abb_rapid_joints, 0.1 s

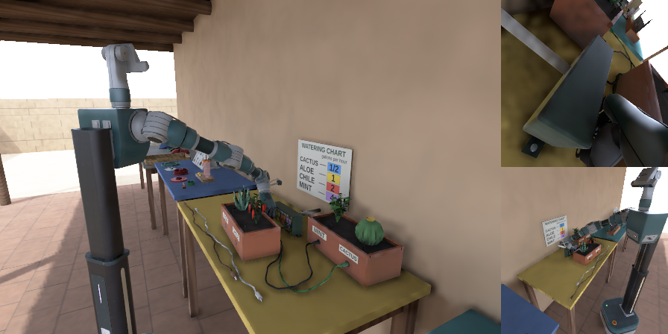R joints 59 36 -88 31 -109 84 -45, 518 -462 27, 2 13 -99, -72 -68 -10, 1, tips 16 35 106, 19 58 107, 7 45 62, -10 43 56, -22 42 51. Torso joints 892. Base. Camera -772 -872 626, 91 36 -23, 37 -93 -1
MoveAbsJ [58.7,36.4,-88.2,31.0,-109.3,84.2,-44.6], vmax, fine, tool0;
g_MoveTo 1.2;
Set_thumb [16.4,35.1,105.5];
Set_index [18.5,57.6,107.0];
Set_middle [6.7,45.0,62.5];
Set_ring [-10.1,43.2,55.7];
Set_little [-21.9,41.8,51.0];
Set_torso [892.5];
Set_base [0.0,0.0,0.0];

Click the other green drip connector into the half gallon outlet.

MoveAbsJ [58.9,35.8,-88.1,29.3,-109.3,84.0,-45.6], vmax, fine, tool0;
g_MoveTo 0.0;
Set_thumb [19.8,49.8,98.0];
Set_index [21.6,43.8,99.7];
Set_middle [6.8,45.1,62.4];
Set_ring [-10.2,43.5,55.4];
Set_little [-21.5,41.9,51.2];
